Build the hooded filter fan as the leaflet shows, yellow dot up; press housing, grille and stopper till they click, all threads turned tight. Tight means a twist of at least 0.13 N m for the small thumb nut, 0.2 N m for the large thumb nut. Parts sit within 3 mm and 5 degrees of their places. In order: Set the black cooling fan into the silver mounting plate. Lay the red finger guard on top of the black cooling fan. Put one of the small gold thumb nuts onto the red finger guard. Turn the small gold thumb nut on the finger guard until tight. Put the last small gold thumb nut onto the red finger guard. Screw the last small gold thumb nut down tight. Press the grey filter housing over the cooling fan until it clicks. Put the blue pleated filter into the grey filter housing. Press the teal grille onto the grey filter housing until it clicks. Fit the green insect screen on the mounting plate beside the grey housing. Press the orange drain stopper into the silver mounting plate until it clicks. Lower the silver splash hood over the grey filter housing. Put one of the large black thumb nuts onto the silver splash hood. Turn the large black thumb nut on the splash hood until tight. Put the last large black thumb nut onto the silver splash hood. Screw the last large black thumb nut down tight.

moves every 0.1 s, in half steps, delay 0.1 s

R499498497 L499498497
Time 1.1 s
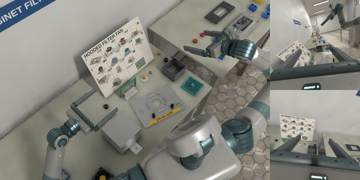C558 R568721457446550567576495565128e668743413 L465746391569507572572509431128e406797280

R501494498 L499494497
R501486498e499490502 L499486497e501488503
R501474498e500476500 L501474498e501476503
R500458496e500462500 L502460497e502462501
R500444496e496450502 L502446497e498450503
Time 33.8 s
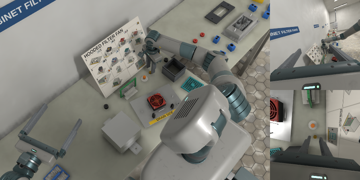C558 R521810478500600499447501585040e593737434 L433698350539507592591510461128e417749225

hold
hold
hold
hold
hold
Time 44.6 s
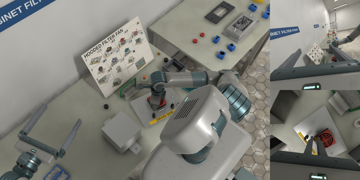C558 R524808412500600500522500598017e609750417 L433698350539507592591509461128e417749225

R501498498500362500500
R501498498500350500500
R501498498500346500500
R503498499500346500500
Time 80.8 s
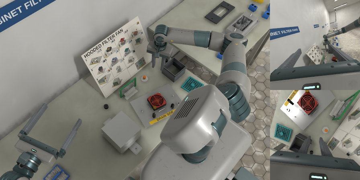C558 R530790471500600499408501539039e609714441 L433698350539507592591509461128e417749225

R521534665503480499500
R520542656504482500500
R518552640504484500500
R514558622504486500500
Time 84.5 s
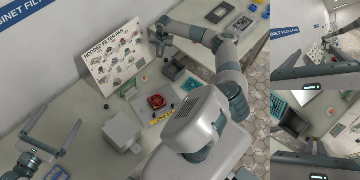C558 R535798493500600502403500524016e600716443 L433698350539507592591509461128e418749225

R488460326497506501500
R489468324
R488478323497506501500
R488494326
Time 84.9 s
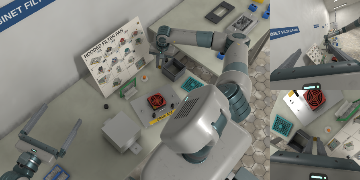C558 R533792467500600502404499527016e612714440 L433698350539507592591509461128e418749225

R490516332497504501500
R490540351497504501500
R493560389
R497566431
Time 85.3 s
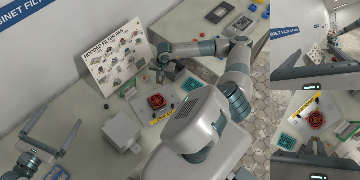C558 R531795442500600501404500529016e616716437 L433698350539507592591509461128e417749225

R499550467
R500528484
hold
hold
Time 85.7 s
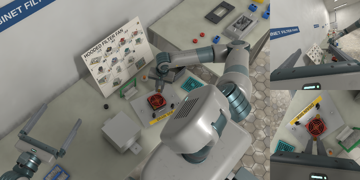C558 R531802436500600500404500529016e615721435 L433698351539507592591509461128e417749225

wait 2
R503500502
R505504503
R507508504499500497500
R505510503
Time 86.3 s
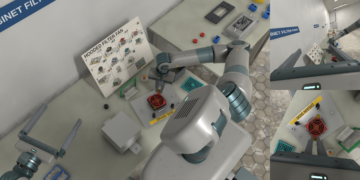C558 R531803436500600500404500529016e615721435 L433698350539507592591509461128e417749225

R503512499
R501512498
R501512498
R501512498
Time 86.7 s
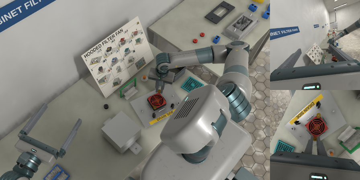C558 R532805437501600500404501529016e615722435 L433698350539507592591509461128e417749225

R501512498
R501512498
R501512498
R501512498
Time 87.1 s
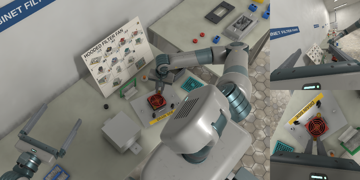C558 R532807437501600500404501529016e614723435 L433698350539507592591509461128e417749225

R501510498
R501498498
hold
hold
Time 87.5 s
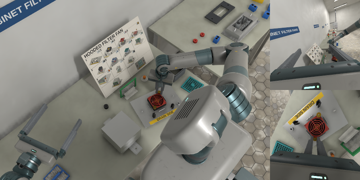C558 R532808437501600500404501529016e614723435 L433698350539507592591509461128e418749225

hold
hold
hold
R501498498502546501506
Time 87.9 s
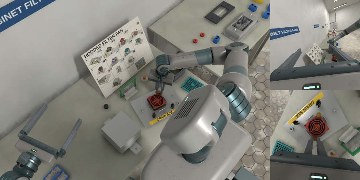C558 R532808437501600500404501529016e614723435 L433698350539507592591509461128e417749225

R501498498502594501500
R501498498502632501500
R501498498500648500500
R501498498502652501500
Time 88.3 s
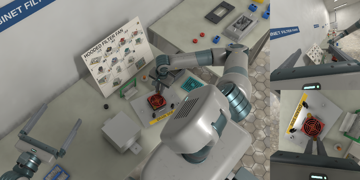C558 R532808437501600500428501569016e615725433 L433698350539507592591509461128e417749225

R501498498502656501500
R501498498502656501500
R500498500502656501500
R500498500502656501500
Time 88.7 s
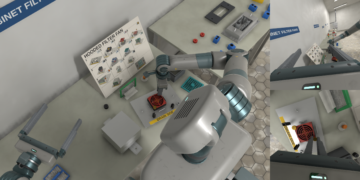C558 R532808436501600500503500600016e615729431 L433698350539507592591509461128e417749225

R500498500502656501500
R500498500502656501500
R500498500502654501500
R500498500503654499500
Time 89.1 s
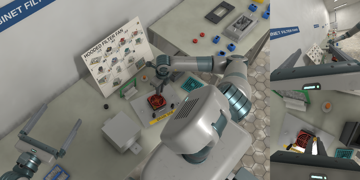C558 R532808436500600499576500565016e616735427 L433698350539507592591509461128e417749225

R502498501503640499500
R502498501500562500500
R502498501500472500510
R502498501500398500508
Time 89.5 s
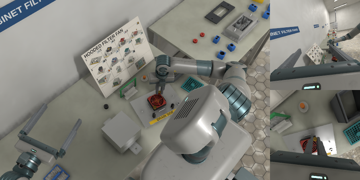C558 R532808436500600499600500509016e615741422 L433698350539507592591509461128e417749225

R502498501500362500500
R501498498500350500500
R501498498500346500500
R502498497500346500500
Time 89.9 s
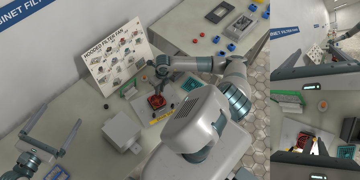C558 R532808437501600500570500571024e615736426 L433698351539507592591509461128e417749225

R502498497500344500500
R501498498499344502500
R501498498497344501500
R501498498498346499500
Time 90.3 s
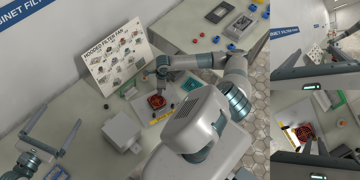C558 R532808436500600500494500600024e615729430 L433698350539507592591509461128e417749225

R503498499500346500500
R501498498500346500500
R501498498500360500500
R501498498500438500500
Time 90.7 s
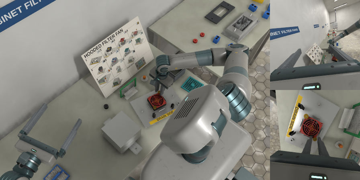C558 R532808436500600500422500563024e615725433 L433698350539507592591509461128e417749225

R501498498500528500489
R501498498500602500500
R501498498500638500500
R501498498500650500500
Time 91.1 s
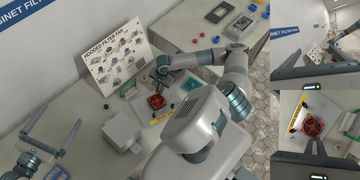C558 R532808437501600500428500570016e615724434 L433698350539507592591509461128e417749225

R501498498500654500500
R501498498502654501496
R501498498502656501500
R500498500502656501500
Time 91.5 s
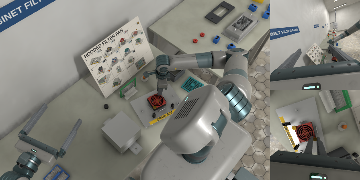C558 R532808436501600500503500600016e615729431 L433698350539507592591509461128e417749225

R500498500502656501500
R500498500502654501500e498548468
R500498500502654501500
R500498500502656501500
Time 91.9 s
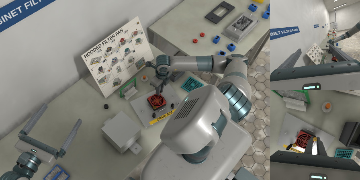C558 R532808436501600500576500565016e616734427 L433698350539507592591509461128e417749225

R502498501502640501500
R502498501502564501500
R502498501500472500510
R502498501500398500508
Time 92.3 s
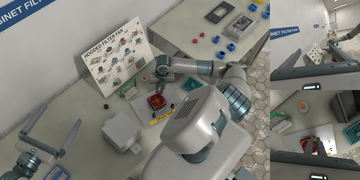C558 R532808436500600500600500509016e615741422 L433698350539507592591509461128e417749225

R502498501500362500500
R501498498500348500500
R502498497500346500500
R502498497500344500500
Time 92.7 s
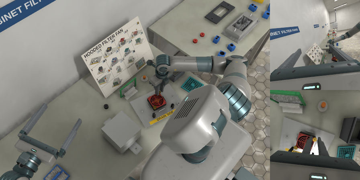C558 R532808437501600500570500571024e616736426 L433698351539507592591509461128e417749225

R502498497500346500500
R501498498500346500500
R501498498500346500500
R501498498498344499500
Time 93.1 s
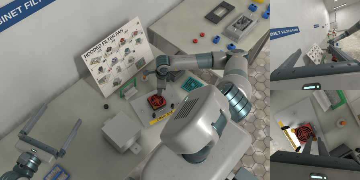C558 R532808436501600501495500600024e615730430 L433698350539507592591509461128e417749225

R501498498498344499500
R501498498498344499500
R501498498497352501500
R503498499500392500500
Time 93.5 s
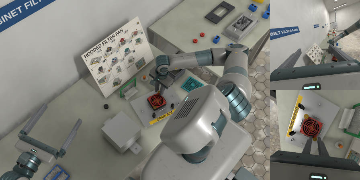C558 R532808436501600500422500563024e615725434 L433698350539507592591509461128e417749225

R503498499500436500500
hold
hold
hold
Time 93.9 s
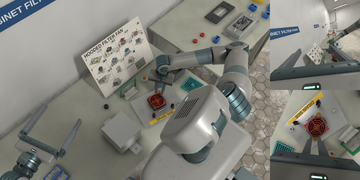C558 R532808437500600500404500529024e615722435 L433698350539507592591509461128e417749225

hold
R501498498500548500489
R501498498500594500500
R501498498500634500500
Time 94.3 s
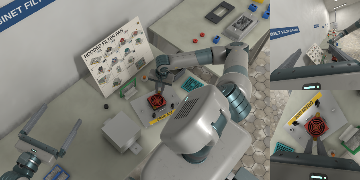C558 R532808437501600500408500539017e615722435 L433698350539507592591509461128e417749225

R501498498500648500500
R501498498502652501495
R501498498502654501500
R501498498502656501500
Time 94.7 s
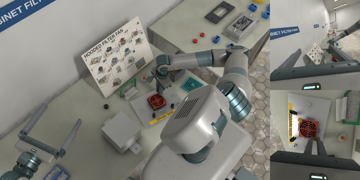C558 R532808437501600500452500588017e615726433 L433698350539507592591509461128e417749225

R500498500502656501500
R500498500502656501500
R500498500502656501500
R500498500502656501500
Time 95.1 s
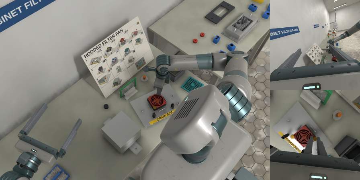C558 R532808436500600499543500590017e616731429 L433698350539507592591509461128e417749225

R500498500503656499500
R500498500503654499500
R502498501503640499500e491550464
R502498501500562500500
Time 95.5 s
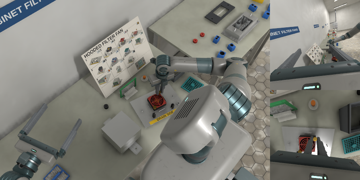C558 R532808436500600500596500529017e616738425 L433698350539507592591509461128e417749225

R502498501500472500510
R502498501500398500507
R500498500500362500500
R501498498500350500500
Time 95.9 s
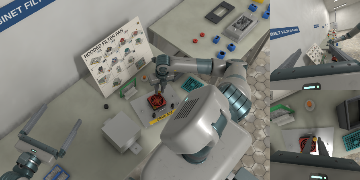C558 R532808437501600500593500537024e615739424 L433698350539507592591509461128e418749225

R501498498500346500500
R502498497500344500500
R502498497500344500500
R502498497499344502500
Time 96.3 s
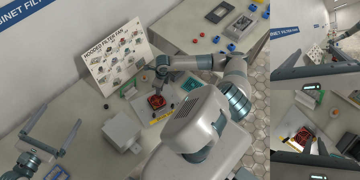C558 R532808437501600500535499594024e615732429 L433698350539507592591509461128e418749225

R501498498497346501500
R503498499498346499500
R503498499500346500500
R501498498500344500500
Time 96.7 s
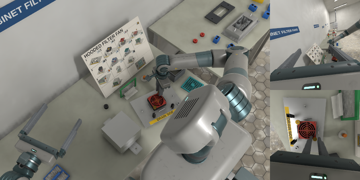C558 R532808437501600500454500589024e615727432 L433698350539507592591509461128e418749225

R501498498500360500500
R501498498500438500500
R501498498500528500489
R501498498500602500500
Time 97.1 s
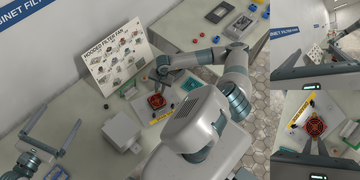C558 R532808437500600500411500546024e615723434 L433698350539507592591509461128e418749225

R501498498500638500500
R501498498500650500500
R501498498500654500496
R501498498500656500500
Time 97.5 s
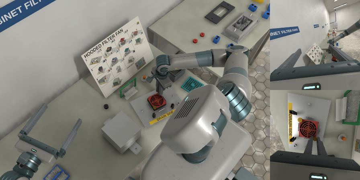C558 R532808437501600500452500588017e615726433 L433698350539507592591509461128e418749225

R501498498502656501500
R500498500502656501500
R500498500502654501500
R500498500502654501500
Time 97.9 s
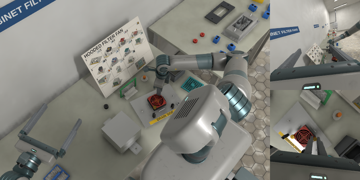C558 R532808436501600500543500590017e616731429 L433698350539507592591509461128e418749225

R500498500502656501500
R500498500502656501500
R502498501502640501500
R502498501502562501500
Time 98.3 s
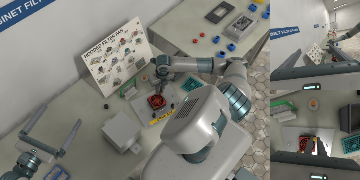C558 R532808436500600500596500528017e616737425 L433698350539507592591509461128e418749225

R502498501500472500510
R502498501500398500507
R502498501500362500500
R501500498500350500500
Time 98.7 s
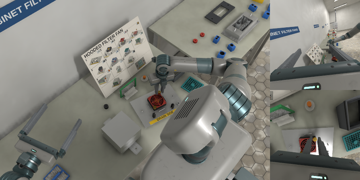C558 R532808437500600500593500537024e616738425 L433698350539507592591509461128e418749225

R502498497500346500500
R502498497500346500500
R502498497500344500500
R501498498500344500500
